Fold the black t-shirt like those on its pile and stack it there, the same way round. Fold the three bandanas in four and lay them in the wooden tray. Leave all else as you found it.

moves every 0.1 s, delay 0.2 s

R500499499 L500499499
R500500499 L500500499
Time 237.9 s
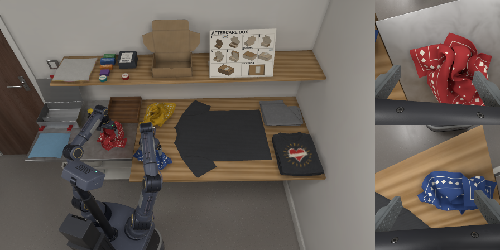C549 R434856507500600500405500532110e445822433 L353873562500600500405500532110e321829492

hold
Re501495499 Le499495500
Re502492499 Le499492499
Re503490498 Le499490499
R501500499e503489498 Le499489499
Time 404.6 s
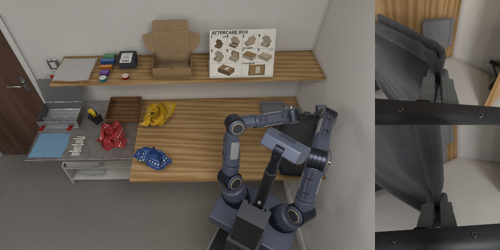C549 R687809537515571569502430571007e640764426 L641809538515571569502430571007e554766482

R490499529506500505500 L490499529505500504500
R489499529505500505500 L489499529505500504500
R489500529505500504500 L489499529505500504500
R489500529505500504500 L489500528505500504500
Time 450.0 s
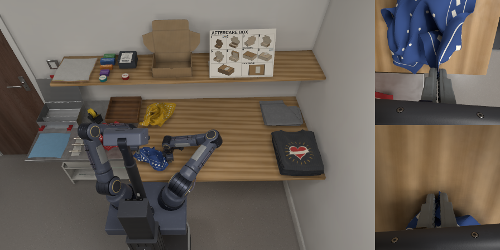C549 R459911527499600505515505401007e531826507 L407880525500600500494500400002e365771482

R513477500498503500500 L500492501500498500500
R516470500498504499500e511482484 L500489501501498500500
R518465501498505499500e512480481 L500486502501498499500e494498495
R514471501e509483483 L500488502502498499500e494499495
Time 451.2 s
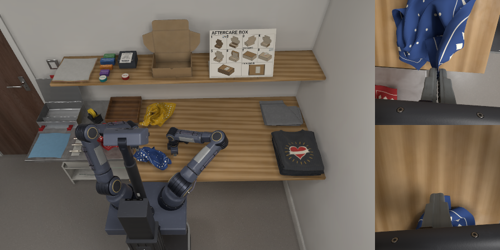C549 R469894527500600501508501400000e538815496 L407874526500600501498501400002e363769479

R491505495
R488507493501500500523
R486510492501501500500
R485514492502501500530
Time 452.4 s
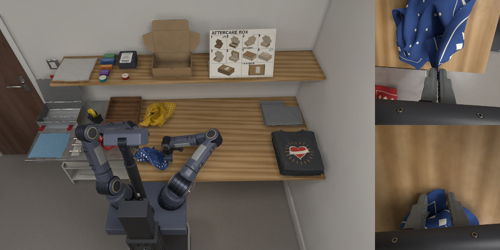C549 R459908523500600505507505400030e531823506 L407874526500600501498501400002e363769479

hold
hold
R500501499
R500503499
R500504499
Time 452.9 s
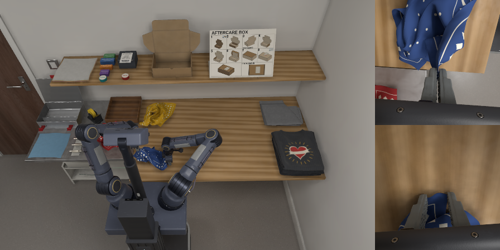C549 R459910523500600505507505400030e530823507 L407874526500600501498501400002e363769479

R499503500
R499502500
R500502500
hold
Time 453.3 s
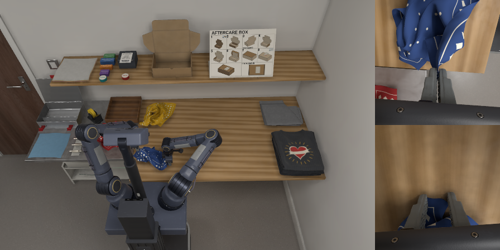C549 R458911523500600505507505400030e530824507 L407874526500600501498501400002e363769479

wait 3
R500501499
hold
hold
R500501500501500500492
hold
R500502501500500500490
hold
R500501501500500500490
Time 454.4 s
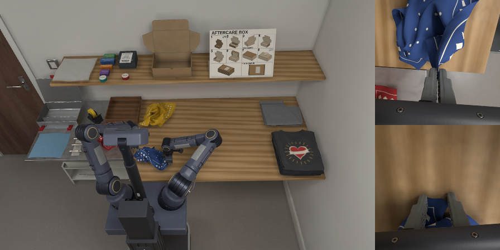C549 R458911523499600505507505400030e530824507 L407874526500600501498501400002e363769479

R500501501501500499490
R500501501501501499493
R501502501
R501502501500500500495
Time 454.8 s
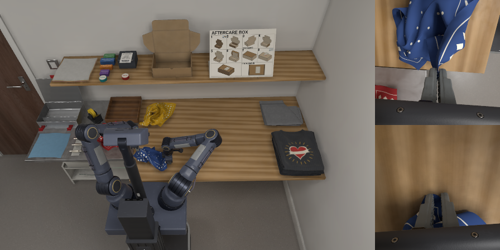C549 R458911524500600505507505400006e530824507 L407874526500600501498501400002e363769479

R501501501
R500502501
hold
hold
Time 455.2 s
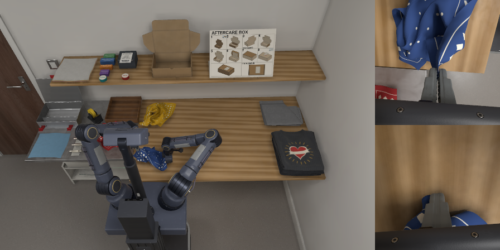C549 R458911525499600505506505400000e530824507 L407874526500600501498501400002e363769479

R501501500
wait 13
R500498499499500500500
R500496499498500499500
R501494499497500499500
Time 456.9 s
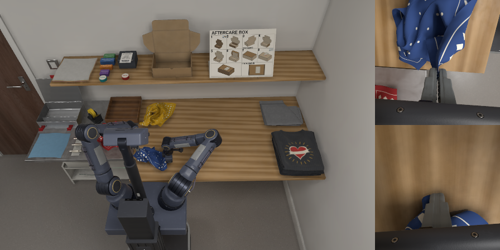C549 R458911525499600505506505400000e530824507 L407874526500600501498501400002e363769479

R500491499497500499516
R500490498497500500500
R500490498498500500529
R501493499
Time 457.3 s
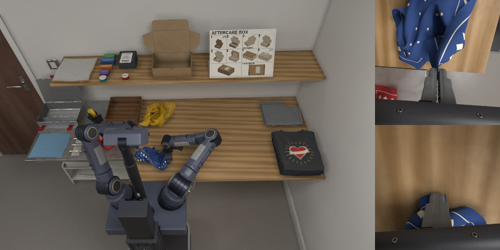C549 R458908525500600501506501400000e530823507 L407874526500600501498501400002e363769479

R501495500500500500526
hold
hold
R500499499
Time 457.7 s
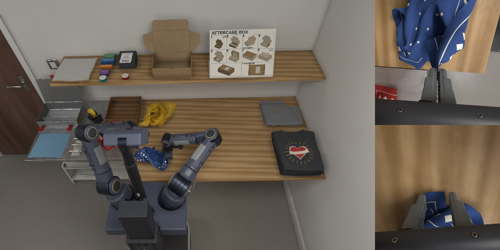C549 R459906525500600500506500400034e530821506 L407874526500600501498501400002e363769479

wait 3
R499501499
R499502500501499500496
R498504501
R497505501500498500493
R496506502
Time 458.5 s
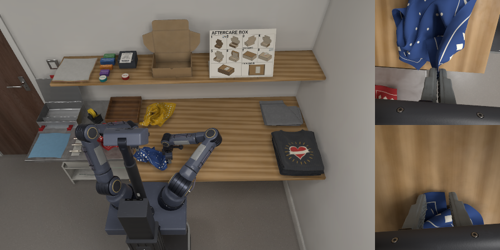C549 R459906525500600500507500400034e530821506 L407874526500600501498501400002e363769479

R497506502500499500496
R497505501501499500500
R498503500
R499501499500499500500
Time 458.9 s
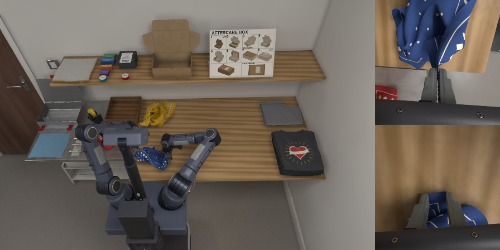C549 R458909526500600500509500400026e529823508 L407874526500600501498501400002e363769479

hold
hold
hold
R500502499
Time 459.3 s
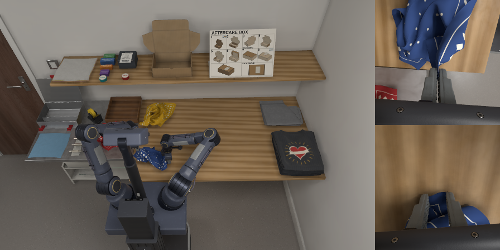C549 R457910526500600500510500401026e528824509 L407874526500600501498501400002e363769479

R500504500
R500505500
R499503499
R500503499
R500503499
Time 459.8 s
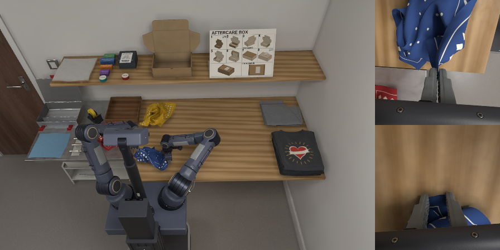C549 R457911527500600500510500401025e528825509 L407874526500600501498501400002e363769479

hold
hold
R500502499
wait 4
R500502499500500500495
hold
hold
hold
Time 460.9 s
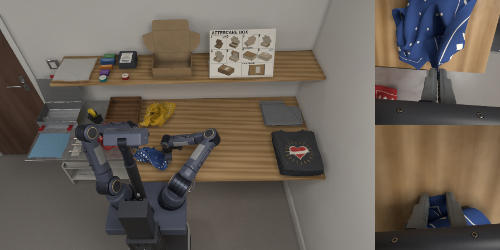C549 R457911527500600501510501401025e528824509 L407874526500600501498501400002e363769479

R500502498
hold
R500503498499500499496
hold
R500502498
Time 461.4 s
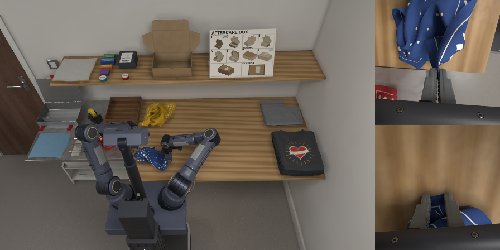C549 R457911527500600501510501401017e528824509 L407874526500600501498501400002e363769479

hold
R500502498500500500495
hold
hold
R500503497
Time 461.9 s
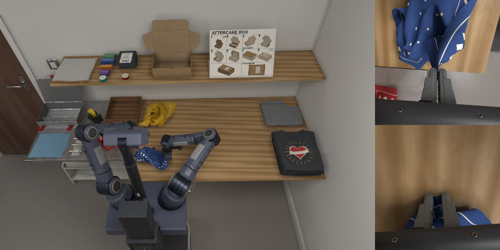C549 R457911527500600501510501401013e528824509 L407874526500600501498501400002e363769479

R500503497499500500496
hold
R500502499
hold
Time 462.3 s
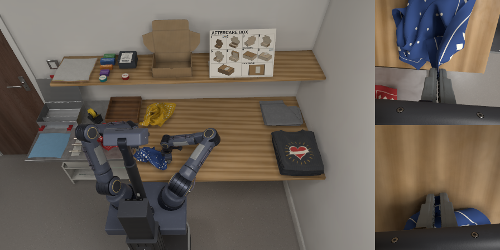C549 R457911527500600501510501401008e528824509 L407874526500600501498501400002e363769479

R500502498500500500497
hold
R500503498500500499507
hold
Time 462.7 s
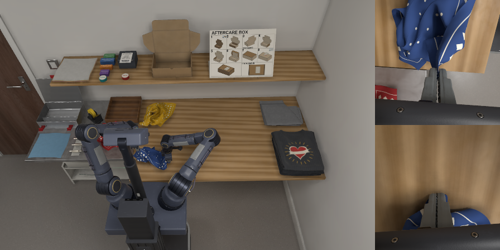C549 R457911527500600501510501401000e528824509 L407874526500600501498501400002e363769479

R500502498
hold
hold
R500502499499501500495
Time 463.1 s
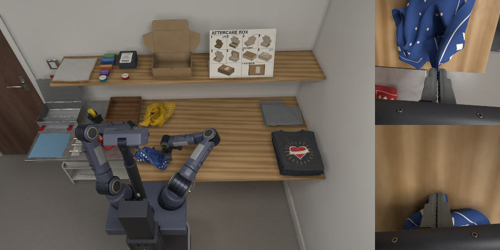C549 R457911527500600501510501401005e528824509 L407874526500600501498501400002e363769479

hold
hold
R500503499500500500500
hold
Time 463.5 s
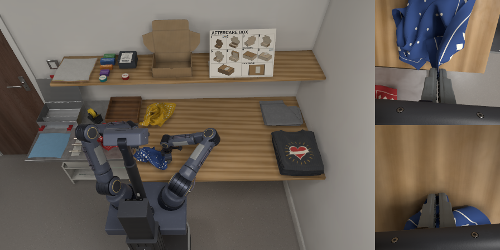C549 R457911526500600500510500400004e528824509 L407874526500600501498501400002e363769479

R500502499
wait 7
R500497498 L500498499
R501491498500500500510 L500496500
R502484498500500500506 L500493500
R504480498500501500513 L500491500501500500500
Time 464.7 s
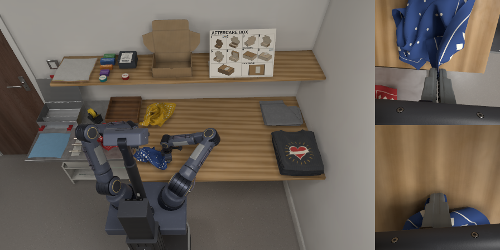C549 R457911526500600500510500400000e528824509 L407874526500600501498501400002e363769479

R508478498500502500500 L500490500502500500500
R515478498500503500524e513486484 L500489501502500500500
R522480498500504500500e519488479 L501488502502499500500
R529481498500504500529e521487474 L501487503502499500500
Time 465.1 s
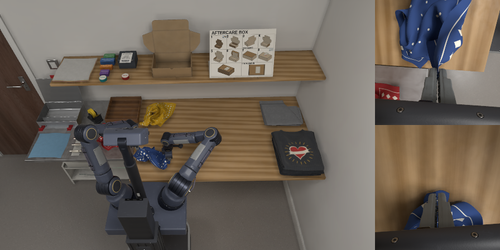C549 R458904526500600500509500400002e530818505 L407871527500600502497502400002e363769477

R536483499500504500500e524487469 L501488503503500500500
R540487499500504500508e524488466 L501489502
R541491500500504500500e521491467 L502490502502500500500
R538494500500503499503e518494470 L502491503502500500500
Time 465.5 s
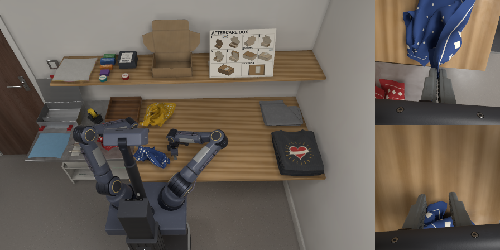C549 R471895525500600500503500400034e539812494 L407865528501600506498506400002e362768474

R530497500 L501493502502500500500
R521499500500501500500 L500496501
R511499500500501500500
hold
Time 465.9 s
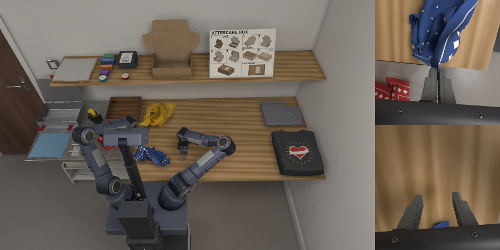C549 R487892525500600500499500400044e546809481 L408862530500600508498508400002e362767472

hold
hold
L499495500501500500500
L500489501502500500500
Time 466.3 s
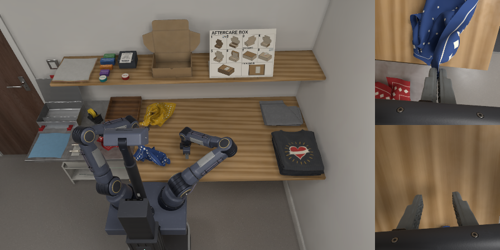C549 R490892525500600500498500400044e547809479 L408861530500600508498508400002e362767472

L501482502504500500500
L501476504505500500500
L501469505506500500500
L501466506506500500500
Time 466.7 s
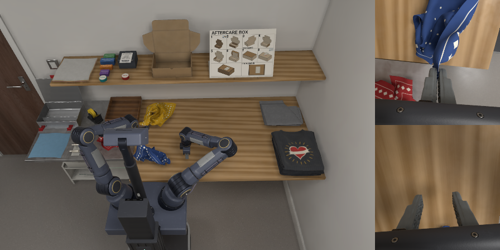C549 R490892525500600500498500400044e547809479 L409858531500599511498511401002e361767470

L501463506507500500500
L502462506507500500500
L502463506507499500500
L501464507507499500500
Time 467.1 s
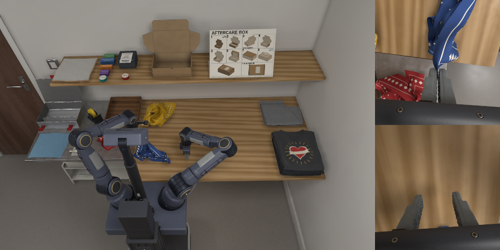C549 R490892525500600500498500400044e547809479 L409843533501598520497520402002e360765464

L501464507507500500500
L501463506507500500500
L502463506507500500500
L502464506507500500500
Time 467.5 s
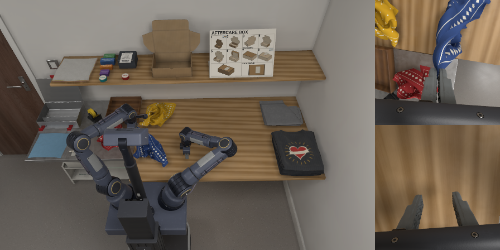C549 R490892525500600500498500400044e547809479 L410828537501595530498530405002e359765460

L502463507508500500500
L501464506507500500500
L501468505506500500500
L501472504505500500500
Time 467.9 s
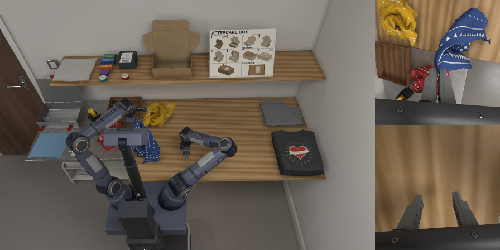C549 R490892525500600500498500400044e547809479 L411812540501592539498539408002e359764458

L501481503504500500500
L500487502503500500500
L500493500
hold
